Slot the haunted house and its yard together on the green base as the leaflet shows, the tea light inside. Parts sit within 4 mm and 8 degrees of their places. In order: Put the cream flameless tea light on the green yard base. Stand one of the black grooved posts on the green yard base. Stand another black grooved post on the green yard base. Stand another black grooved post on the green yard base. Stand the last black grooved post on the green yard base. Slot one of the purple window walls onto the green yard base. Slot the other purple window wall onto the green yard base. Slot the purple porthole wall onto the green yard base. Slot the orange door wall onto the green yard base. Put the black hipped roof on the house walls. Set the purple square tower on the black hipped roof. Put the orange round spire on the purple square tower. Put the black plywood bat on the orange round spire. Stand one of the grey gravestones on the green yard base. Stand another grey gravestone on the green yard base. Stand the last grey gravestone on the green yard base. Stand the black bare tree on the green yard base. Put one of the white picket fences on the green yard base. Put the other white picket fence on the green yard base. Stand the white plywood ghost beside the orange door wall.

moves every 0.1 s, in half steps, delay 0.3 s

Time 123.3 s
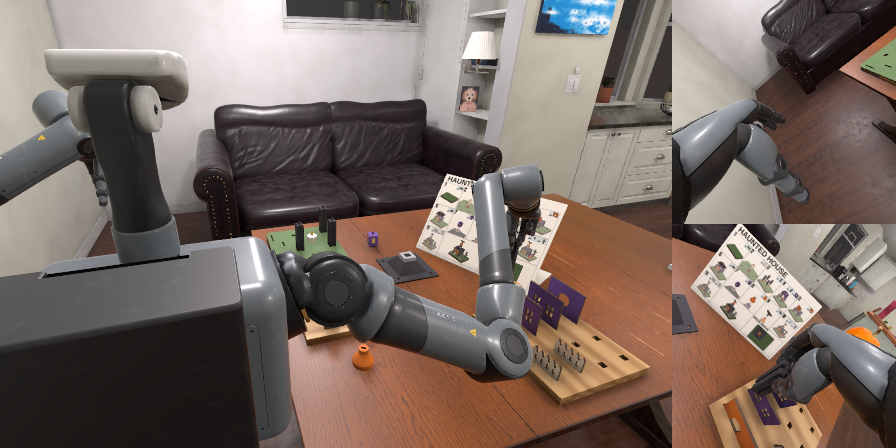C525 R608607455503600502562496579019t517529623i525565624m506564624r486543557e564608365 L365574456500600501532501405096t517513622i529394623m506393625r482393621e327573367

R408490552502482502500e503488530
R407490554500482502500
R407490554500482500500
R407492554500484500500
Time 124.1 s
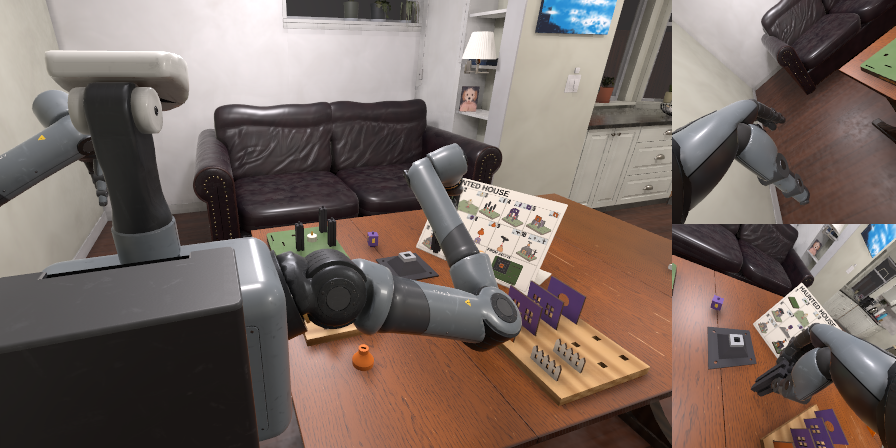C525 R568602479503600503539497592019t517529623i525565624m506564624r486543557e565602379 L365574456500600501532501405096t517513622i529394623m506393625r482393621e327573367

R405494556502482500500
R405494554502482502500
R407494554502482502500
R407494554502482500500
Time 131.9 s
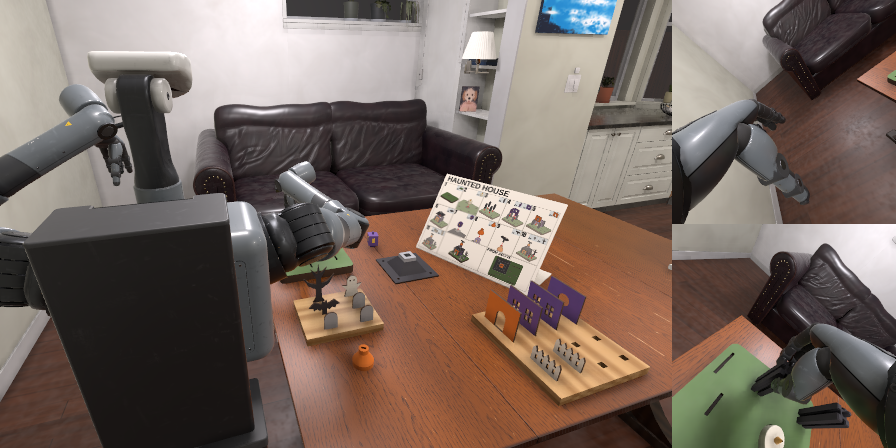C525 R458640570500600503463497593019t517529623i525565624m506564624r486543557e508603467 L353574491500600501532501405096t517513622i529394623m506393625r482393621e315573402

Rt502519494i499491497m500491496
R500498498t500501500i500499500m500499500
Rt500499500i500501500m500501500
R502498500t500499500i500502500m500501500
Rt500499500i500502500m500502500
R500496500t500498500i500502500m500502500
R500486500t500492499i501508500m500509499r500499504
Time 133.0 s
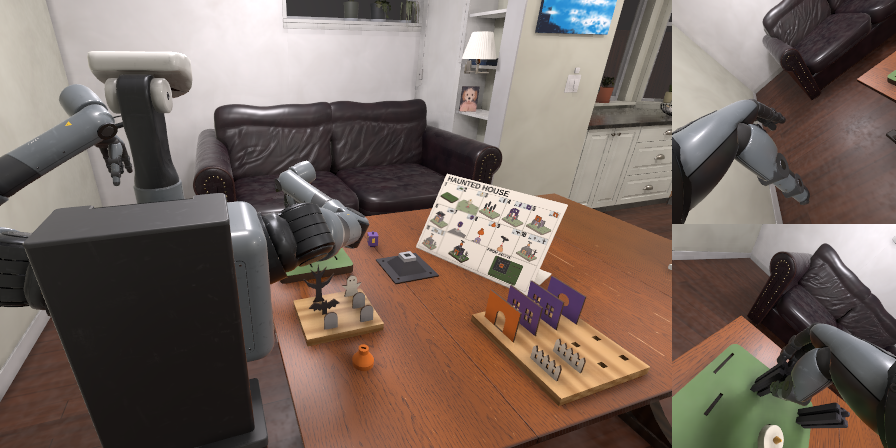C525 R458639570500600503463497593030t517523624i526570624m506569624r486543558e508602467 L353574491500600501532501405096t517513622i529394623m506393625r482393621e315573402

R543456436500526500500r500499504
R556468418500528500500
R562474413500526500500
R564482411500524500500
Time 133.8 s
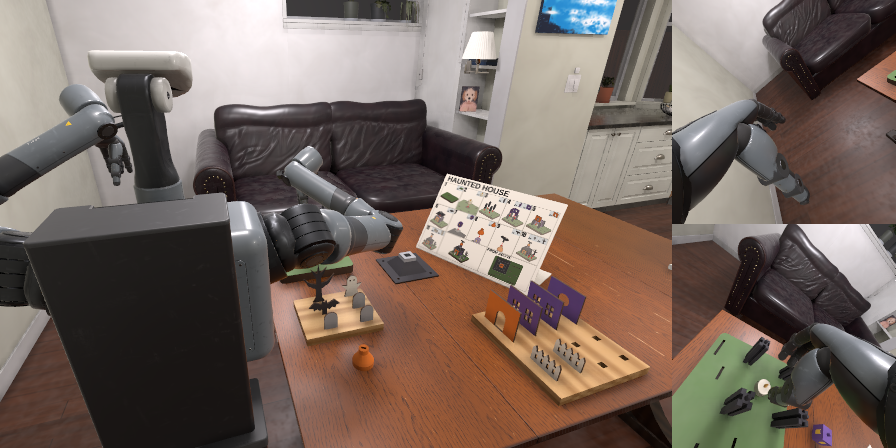C525 R473622549501600505489495599044t517516624i526577624m506577625r487540567e530600455 L353574491500600501532501405096t517513622i529394623m506393625r482393621e315573402

R570492417500518500500
R570494417500518500500
R574496419498520500500
R578496419498520500500
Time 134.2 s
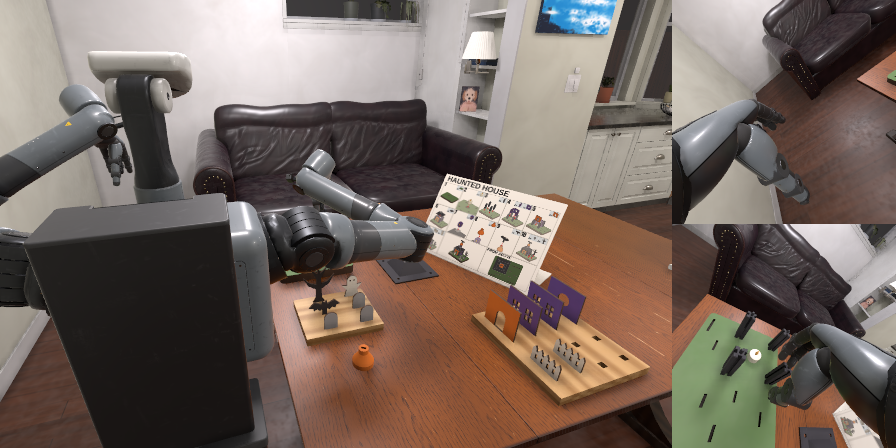C525 R487619531501600506504494600044t517516624i526577624m506577625r487540567e545597439 L353574491500600501532501405096t517513622i529394623m506393625r482393621e315573402

R580498421498520498500
R582498422498520498500
R583498426498520498500
R585500428498520498500
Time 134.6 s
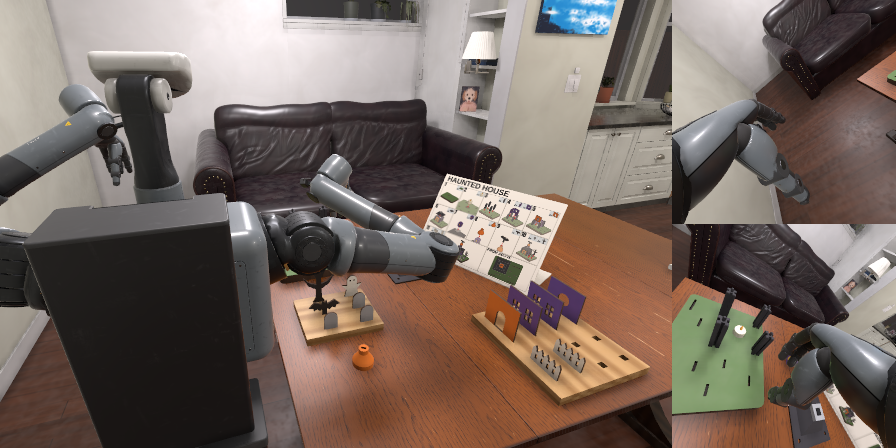C525 R503617514501600507518493598044t517516624i526577624m506577625r487540567e553599420 L353574491500600501532501405096t517513622i529394623m506393625r482393621e315573402

R583500432500518498500
R573500445500516498500e462568446
R562500459500514498500e414628504
R550504466498510500500e386640541
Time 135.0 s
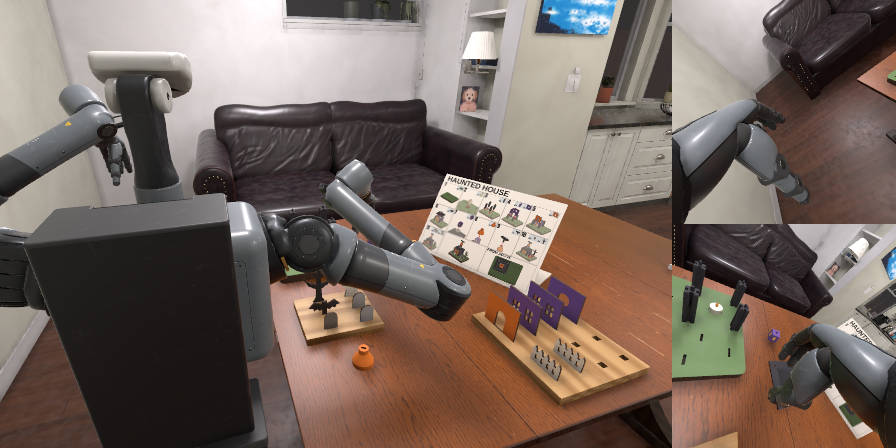C525 R520617498503600507532493594044t517516624i526577624m506577625r487540567e553608400 L353574491500600501532501405096t517513622i529394623m506393625r482393621e315573402

R548506466496510500500e400598536
R568506455498514500500e440548501
R587506446498518500500
R599506442498520498500
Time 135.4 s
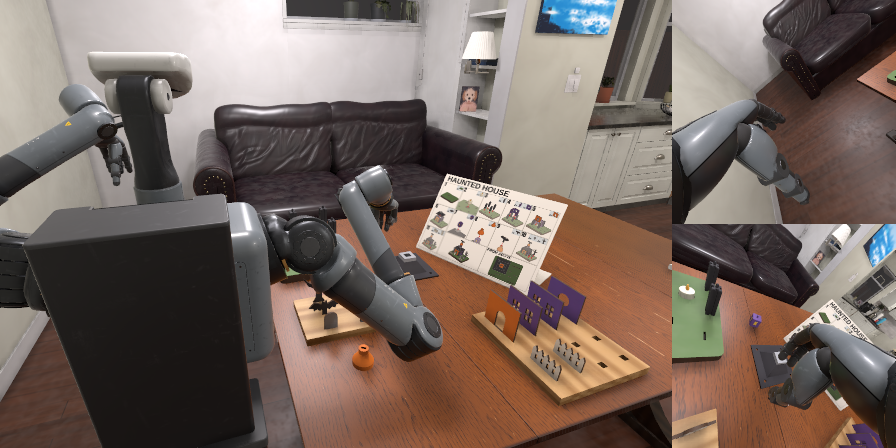C525 R533616488503600508541492591044t517516624i526577624m506577625r487540567e537631397 L354574491500600501532501405096t517513622i529394623m506393625r482393621e315573403

R598504446500520498500
R598506450500520498500
R596506454500520498500
R598506454500520498500
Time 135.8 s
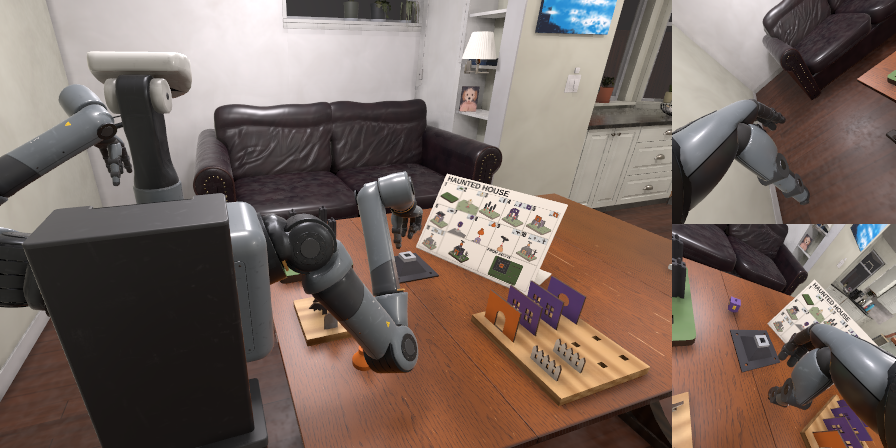C525 R550617477504600507551492585044t517516624i526577624m506577625r487540567e529637394 L353574490500600501532501405096t517513622i529394623m506393625r482393621e315573402

R602508457500520498500
R602510459500520498500
R602510461500520498500
R602510463502522498500
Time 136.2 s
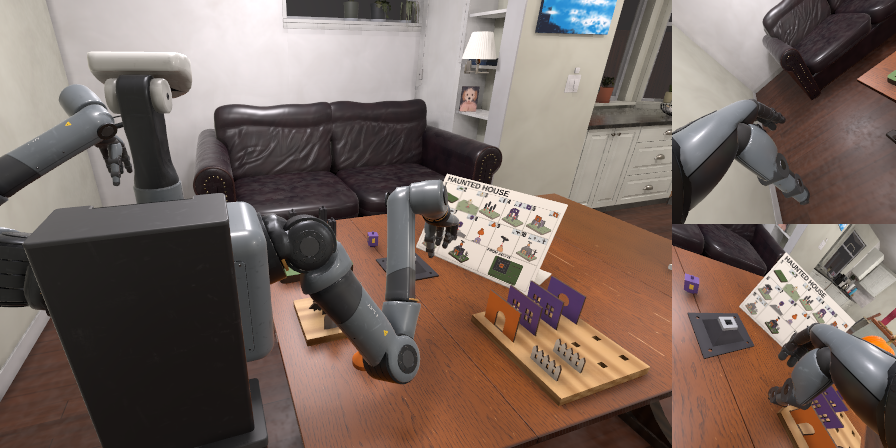C525 R571618467506600506563491577044t517516624i526577624m506577625r487540567e529637388 L353574491500600501532501405096t517513622i529394623m506393625r482393621e315573402

R602512465502522498500
R600516466500522498500
R600518466500524498500
R591522470500524498500
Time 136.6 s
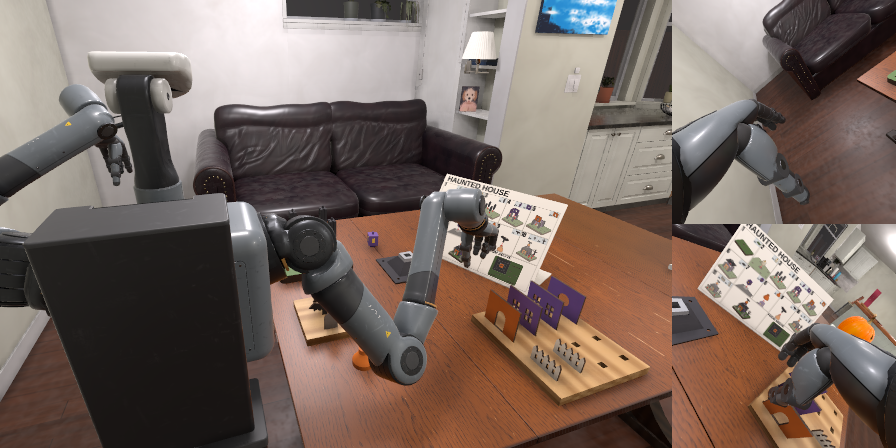C525 R593620458507600506574491566044t517516624i526577624m506577625r487540567e531634387 L353574491500600501532501405096t517513622i529394623m506393625r482393621e315573402

R579526476500522496500
R561530483500522496500
R543536488500522496500e498500500
R520536495500514498500
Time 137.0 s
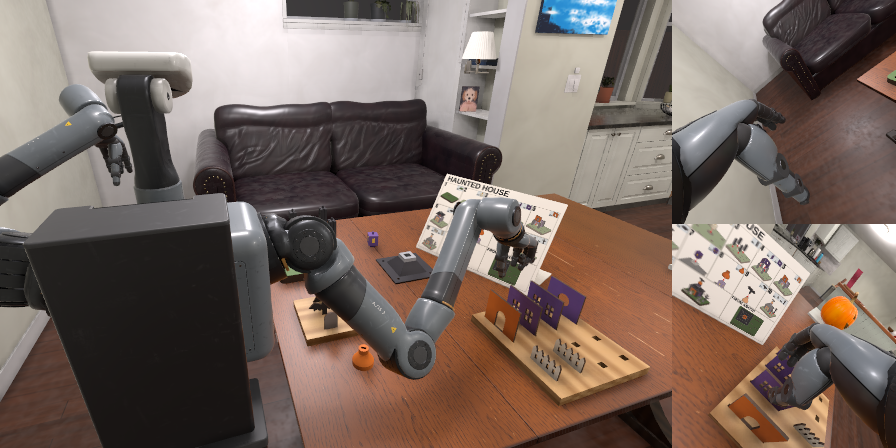C525 R614624451508600505584491553044t517516624i526577624m506577625r487540567e536631388 L353574491500600501532501405096t517513622i529394623m506393625r482393621e315573402

R504532498
R498518500
hold
R500498502
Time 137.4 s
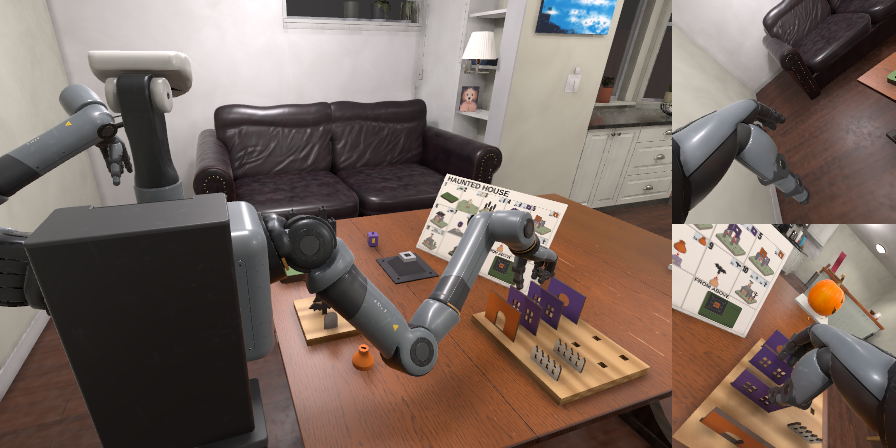C525 R624631447510599504591489541044t517516624i526577624m506577625r487540567e536630388 L353574491500600501532501405096t517513622i529394623m506393625r482393621e315573402

hold
R500502500t500504500i500497500m500496500
R500510494t500510500i499491500m500491500
R502518490500502502500t500512500i499489500m500488500
R502526492t500502500i500498500m500499500
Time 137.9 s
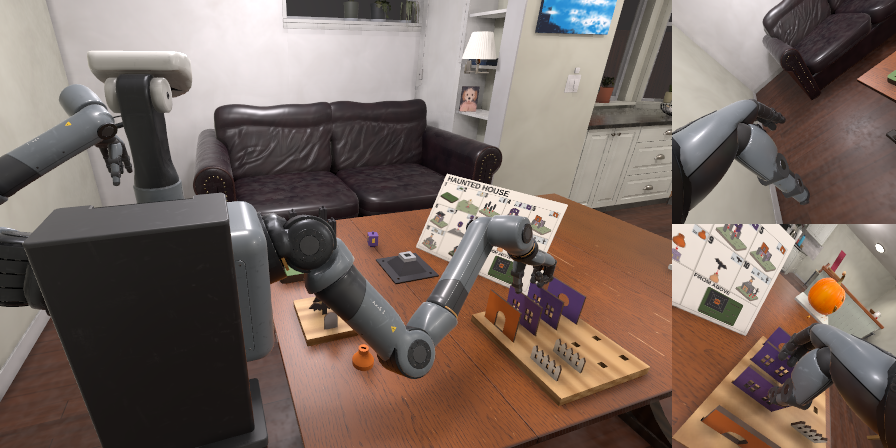C525 R624633448510599504591489541044t517516624i526577624m506577625r487540567e535631388 L353574491500600501532501405096t517513622i529394623m506393625r482393621e315573402

R500534498t501511497i500495499m500495498r500500498
R500538500t500502500i500497500m500497500r500499500
R500532500t500502500r500500501
R500516500t500500501i500498501r500500501
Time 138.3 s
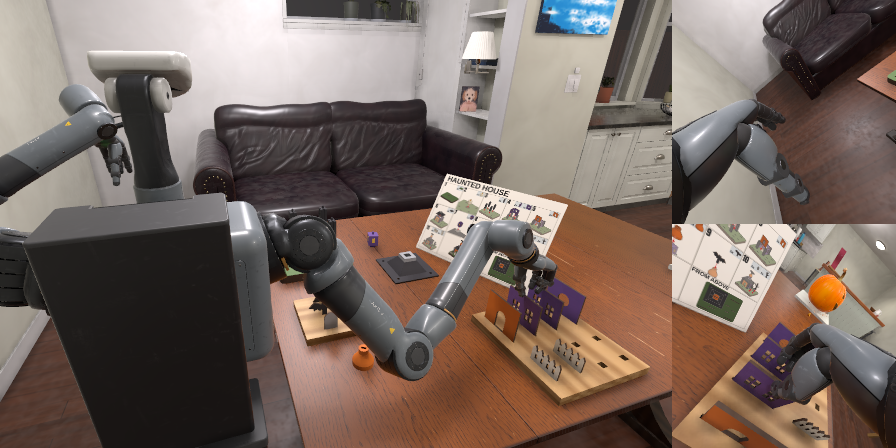C525 R624637446509599504591490540025t517526624i525568625m506567625r487540567e534632387 L353574491500600501532501405096t517513622i529394623m506393625r482393621e315573402

R500504500t501511497i500494499m500495498r500501499
Rt500499500i500499500m500499500r500500499
Rt500498501m500501500r500500501
Rm500502501r500500501
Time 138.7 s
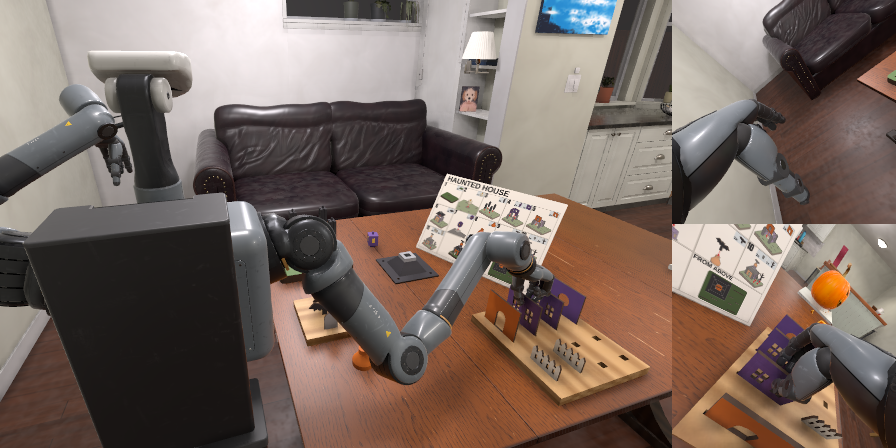C525 R624643446509600504591490540019t517529623i525565625m506564625r487540567e531634387 L353574491500600501532501405096t517513622i529394623m506393625r482393621e315573402

Rt500501501i500497500m500497500
Rt500505500i500495500m500496500
Rt500506500m500495500
Rt500505500i500495500m500496500
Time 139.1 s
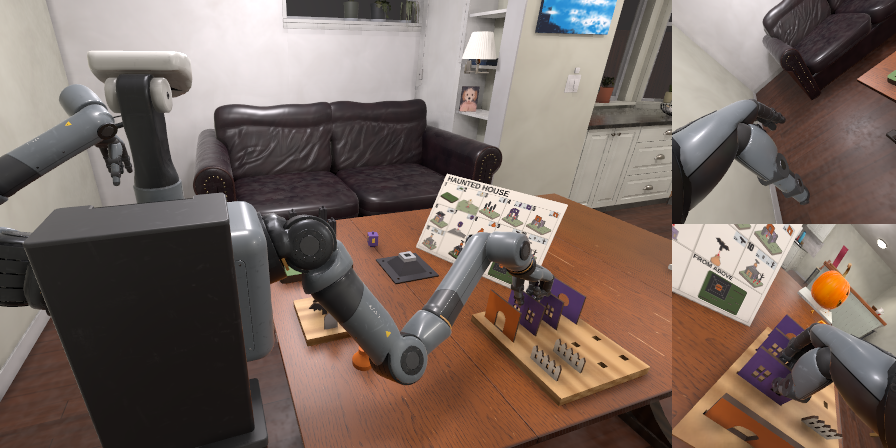C525 R624643446509599504591490540017t517530623i525564625m506563624r487540567e531634387 L353574491500600501532501405096t517513622i529394623m506393625r482393621e315573402

Rt500504500i500495500m500495500
Rt500505500i500495500m500495500
Rt500501500i500498500m500495500
Rt500504499i500497499m500499499
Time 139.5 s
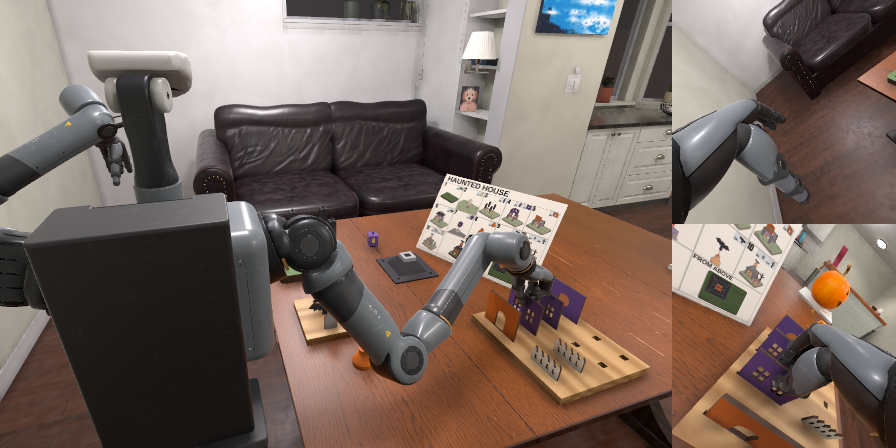C525 R624643446509599504591490540006t517535624i525558625m506558624r487540567e531634387 L353574491500600501532501405096t517513622i529394623m506393625r482393621e315573402

Rt502518493i499491496m500494496r500500498
Rt504531485i499485493m500488492r500500497
Rt505536481i499482491m500484491r500500497
Rt505534482r500500497
